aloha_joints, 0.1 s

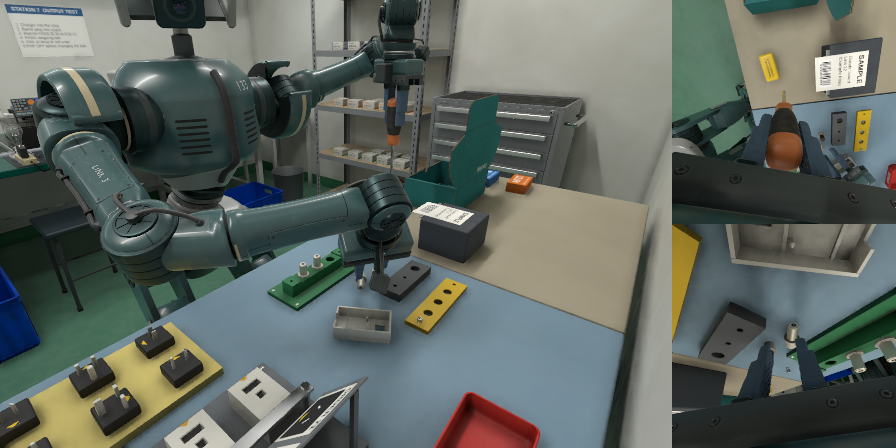R joints 70 9 -72 69 -83 90 95, 450 57 48, -36 37 -86, -62 -78 -7, 27. L joints 138 71 -108 119 -62 106 120, 331 304 270, 0 -1 -100, 94 -34 0, 29. Torso joints 344. Base. Camera 775 -405 413, -59 68 -43, 76 65 -1
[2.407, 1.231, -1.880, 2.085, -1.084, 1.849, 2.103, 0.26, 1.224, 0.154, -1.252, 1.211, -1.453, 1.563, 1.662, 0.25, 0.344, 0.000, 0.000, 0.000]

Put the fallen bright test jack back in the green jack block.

[2.407, 1.231, -1.879, 2.085, -1.084, 1.850, 2.103, 0.00, 1.201, 0.197, -1.245, 1.280, -1.445, 1.529, 1.831, 0.25, 0.344, 0.000, 0.000, 0.000]
